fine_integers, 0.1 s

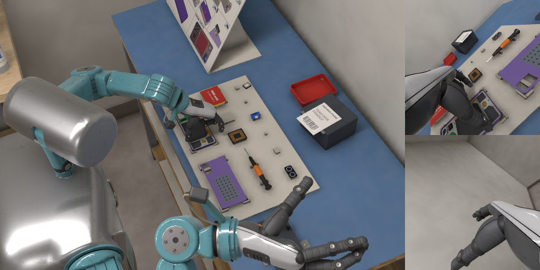R 439 -427 600, 98 15 15, 15 -99 -4, 96, tips 15 -12 123, 21 106 124, 4 106 125. L 465 226 44, -2 -5 -100, -99 10 2, 60, tips 15 7 124, 15 -93 125, 7 -43 75. Base. Camera 171 -765 1305, 17 61 -78, 92 -38 -9
43906,-42660,60044,-19579,-1026,-22660,9600,1501,-1201,12308,2123,10563,12425,403,10632,12533,46500,22587,4361,20722,-22958,361,5957,1518,660,12449,1527,-9275,12536,666,-4320,7454,0,0,0

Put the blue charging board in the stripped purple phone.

43925,-42659,60005,-19585,-1025,-22652,9600,1500,-1198,12309,2123,10560,12426,403,10630,12534,48114,22698,4961,18671,-24723,448,4325,1513,-458,12449,1527,-8075,12536,664,-4322,7466,-2,0,0
